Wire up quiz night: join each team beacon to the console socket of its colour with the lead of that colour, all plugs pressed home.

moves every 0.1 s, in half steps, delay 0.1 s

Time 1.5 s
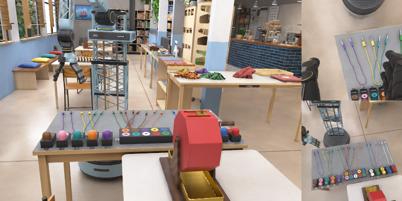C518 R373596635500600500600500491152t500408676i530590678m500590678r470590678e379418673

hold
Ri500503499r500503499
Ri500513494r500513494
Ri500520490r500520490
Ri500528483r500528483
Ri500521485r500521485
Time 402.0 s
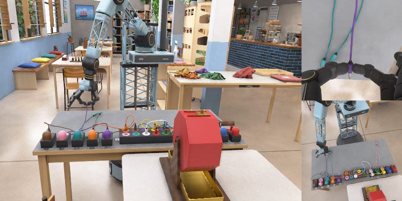C518 R405635621487599497404487476006t500481658i530606670m500511660r470606670e444463659

R587466472467512477500i500494504r500494503
R584468472470512482500t500505497i500493504m500493496r500492504
R569474478478510486500i500494503m500492496r500493503
R559478480484508491500i500496502
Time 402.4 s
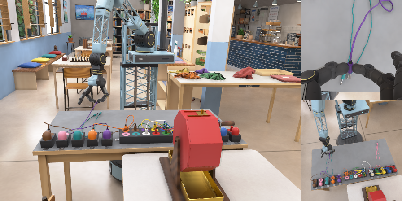C518 R422628614497597477401494486006t500481658i530600674m500511660r470599674e437454672

R558480481484508494500i500496502r500497502
R572474475480512499500t500505498m500493497
R587470472476518503500t500504498m500494497
R587470472478520507500t500503499i500502499m500496498r500502499e577474474
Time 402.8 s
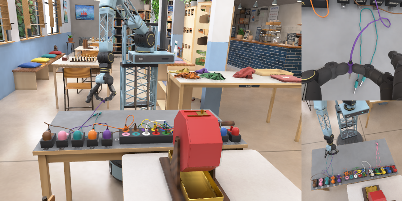C518 R438622608496593463400494496006t500481658i530595676m500511661r470596676e444449673

R572476478482518508500i500506497r500506497e576482473
R553482482487516510500i500507496r500507496
R551484483487514512500t500503498i500506497r500506497
R558480481484518515500i500502499m500495497r500502499e595494469
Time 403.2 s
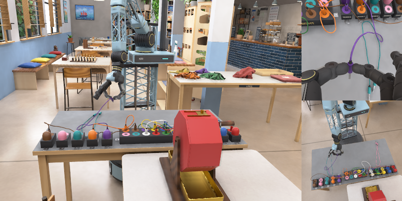C518 R450618604485588454401488509006t500481658i530602673m500511661r470602673e460446667

R568478479480522517500t500504498i500498501m500494497r500498501e588500468
R569478478477526520500i500495502m500493496r500495503e585508465
R566480478477526520500t500505497i500495502m500492495r500494503e594516462
R560484483480524520500i500495502r500495502e601520463
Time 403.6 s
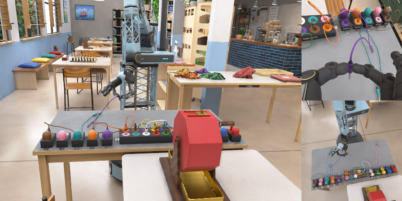C518 R463613599466578447406478528006t500481658i530598674m500511661r470599675e478447660

R546486487483518517500e594518470
R536488489484516515500r500498501e579520476
R534490485484516513500e568524476
R545490475481518513500
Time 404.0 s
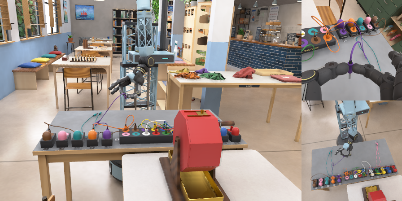C518 R471610596452567444413473542006t500481658i530596675m500511661r470595676e494450655

R557486462476520516500
R568488448471520515500
R576488430468518512500
R577490416468514510500
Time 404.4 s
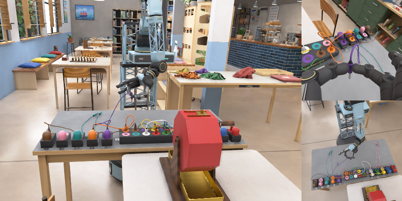C518 R483607586438551440423474558006t500481658i530596675m500511661r470595676e510459648

R572492407469510505500
R567502404469504502500
R557516409470502501500
R548538423472500499500
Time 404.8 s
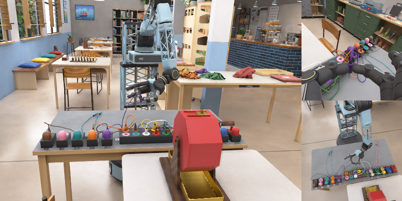C518 R495607569434538436427484566006t500481658i530596675m500511661r470595676e518468643

R534560442476500500500
R518578460479500500500
R507584474483498498500
R502580483487498500500
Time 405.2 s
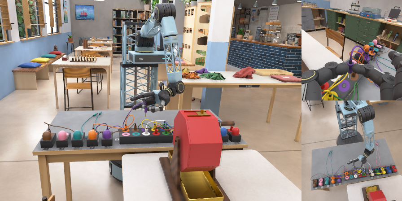C518 R501619558432527432428495569006t500481658i530596675m500511660r470595676e526487636

R501568490490498499500
R501552493493498499500i500499501m500493496
R501526496t500504498m500494497
R498508499t500503499i500502500m500496498r500502499
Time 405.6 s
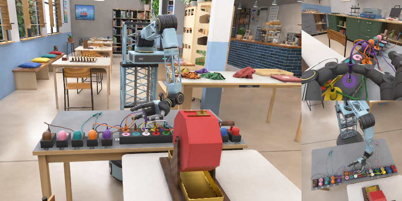C518 R501632556433523430427499569006t500481658i530595676m500511661r470595676e529505631

Ri500506497r500506497
Ri500508496r500509496
Ri500508496r500508496
R500498500i500506497r500506497
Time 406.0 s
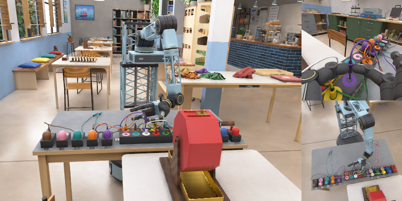C518 R501632555433523429427499569006t500481658i530603673m500511661r470603673e529505631

hold
R498498499
hold
Rt500503498i500501499r500501499
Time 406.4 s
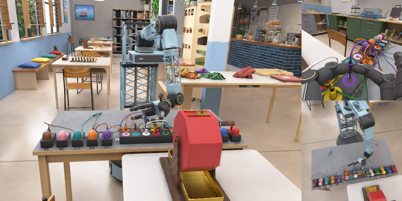C518 R501631555433523429427499569006t500481658i530606671m500511661r470606671e529504631

hold
hold
R498508499497500500500t500504498i500502499m500495497r500502499
R500518497t500507496m500489494r500501499
R500524497t500511493i500498501m500483489r500498501
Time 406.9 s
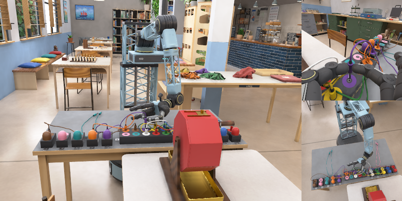C518 R501632555433523429427500569006t500481658i530608670m500511661r470608670e529506630

R500522500t500513493i500494503m500481488r500494504
R499524502t500515491i500493504m500477485r500492504
R499526502t500518490i500492504m500474482r500493504
R500530500t500520487i500493503m500471478r500495502
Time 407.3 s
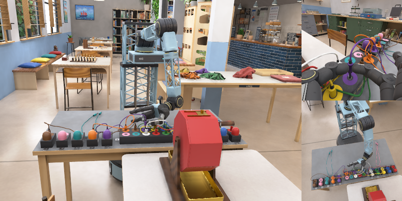C518 R501636555433522429427500569006t500481659i530603672m500510660r470602673e529509630

R500530503t500523485i500495502m500468475r500496502
R500526503t500525482i500497501m500465472r500496502
Rt500526481i500498501m500464470
hold
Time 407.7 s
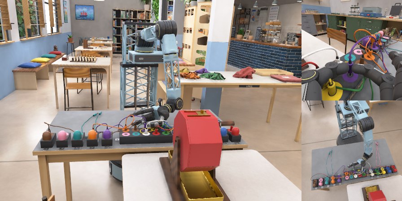C518 R501639555433523429428501569005t500482659i530596675m500510660r470596676e529512629

hold
R502510501t500525483i500502499m500466474r500502499
R502506501t500516490i500512494m500479486r500513493
Rt500503496i500522487m500499497r500521487
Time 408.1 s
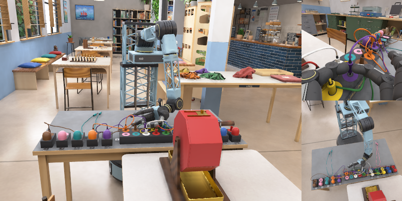C518 R501639555433523430428502569005t500482660i530596675m500510660r470596676e529512629

R500504500t500497498i500521487m500508500r500522486
R500494497503498503500i500516489m500510500r500516489
R497486495504498501500i500510492m500509501r500510492
R497480492504498501500i500507495m500504501r500506495
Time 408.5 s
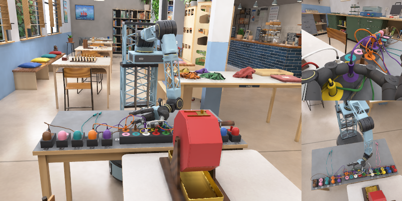C518 R501638554433524430428501569015t500479658i530620661m500517659r470620661e528510629

R497480492504498501500t500499499m500500501
R500484494
Rm500499500
R500500500500500500500t500500501
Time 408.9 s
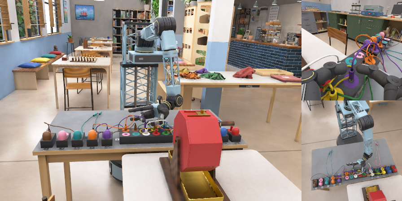C518 R500635553434526429427500568017t500479657i530624657m500519660r470625657e527507630

Rt500501501
R497500500
R500500500
hold
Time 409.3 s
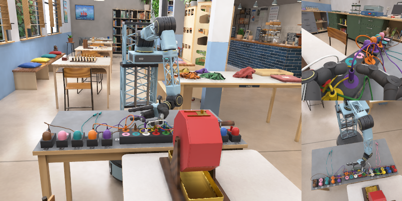C518 R500635553434526430427499568016t500479658i530624657m500519660r470625657e527507630

R502502501
R500502500
hold
hold
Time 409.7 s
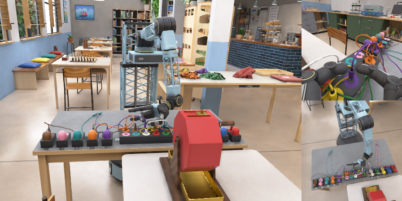C518 R500635553434526430427500568016t500479658i530624657m500519660r470625657e527507630

hold
R500502500t500503500m500496500
R500504500t500505500m500495500
R500504500m500495500
R500504500t500504500m500495500
Rt500504500m500495500
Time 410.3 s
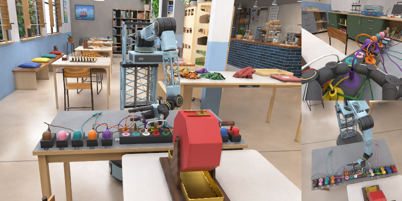C518 R500636553434526430427500568007t500484658i530624657m500514660r470625657e527508630

R500504500m500500499
R500512500t500501500
R500522500t500507495i500497503m500485492r500498502
R499528502t500516489i500493506m500471482r500494505
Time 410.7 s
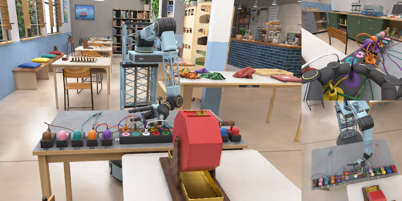C518 R500637553434525429427500568005t500486658i530624657m500514660r470625657e527509629

R499532502t500522483i500493506m500463471r500491508
R500528500t500521484i500492506r500492507
Rt500521484i500492506m500464471r500492506
Rt500521485i500492506r500492506
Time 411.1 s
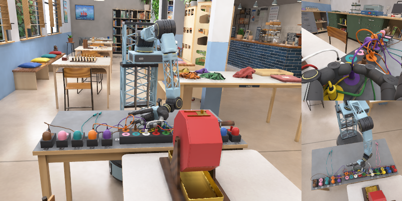C518 R500639553434525430427500569002t500487657i530616664m500512660r470617664e527511629

Ri500492505r500494504
Ri500492505
R502520501i500492505
R502522501i500492505
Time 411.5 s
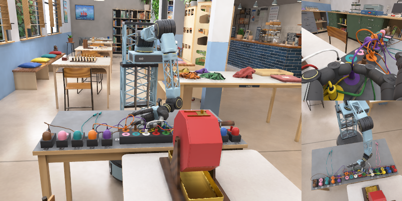C518 R500639553434526430427500569002t500487657i530607670m500512660r470606672e527511629

hold
hold
R502526501
hold
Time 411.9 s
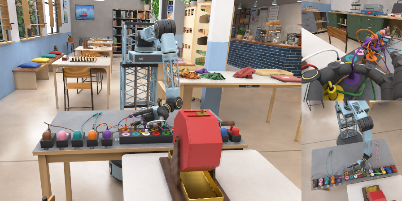C518 R500639552434526430427500569002t500487657i530600675m500512660r470604673e527511629

R502526501
R502526501
hold
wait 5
R502514501t500518487i500502498m500467475r500504497
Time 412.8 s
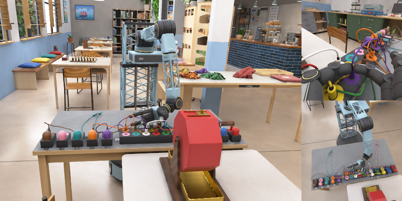C518 R500639552434525430427500569002t500487657i530599675m500513660r470604673e527512629

R502502501t500507494i500512493m500482488r500514490
R502498501t500494500i500520487m500502498r500521484
R503492503t500488501i500520486m500510500r500519486
R512474513t500487502i500514488m500513501r500511491
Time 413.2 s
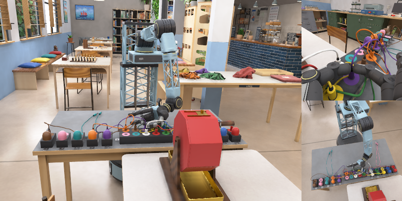C518 R500639553434526430427500569005t500485656i530614666m500513659r470616664e527510629

R523456525t500489502i500508493r500505496
R534440537t500493501m500504501r500503497
R539438544t500499500m500499500
R543436548500502500500t500501500m500499500r500502498
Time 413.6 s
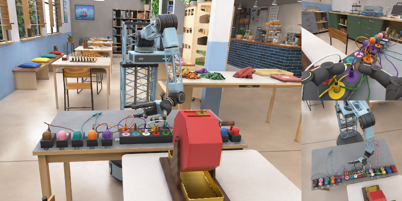C518 R507628559434526429427500568028t500473658i530625657m500524660r470622659e530499633

R544436551t500502500m500499500r500504497
R540444545t500502500
R531458535r500502498
R518476518
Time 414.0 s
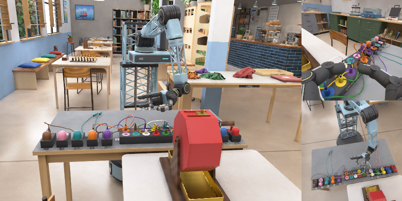C518 R515617568434526430427500568025t500475658i530625657m500523660r470625657e534488638

R508492507
hold
hold
R500500500
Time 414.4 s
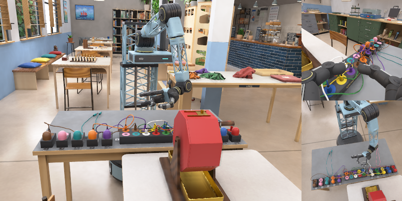C518 R516615569434526430427500569024t500475658i530625657m500523660r470625657e534487638

R498500499501498496500t500503500m500497500
R496500499505494488500t500502499i500499501m500496498r500499501
R490498497508490478500t500510495i500495505m500484492r500495505
R485496495510486469500t500502500i500501500m500498500r500499500
R485498493513484464500t500503499i500499500m500495499r500499501
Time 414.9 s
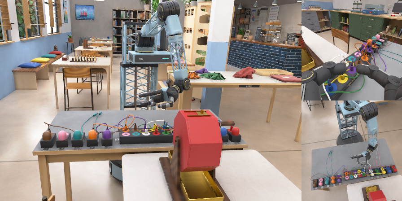C518 R515616569438532428425504566015t500478657i530624658m500517657r470624658e530483639

R485498493513484464500t500510496i500498502m500487494r500496503
R485498493513484464500t500499501i500502498m500504502r500502498
R484498494514484465500t500497502m500508504
R482498493516484463500
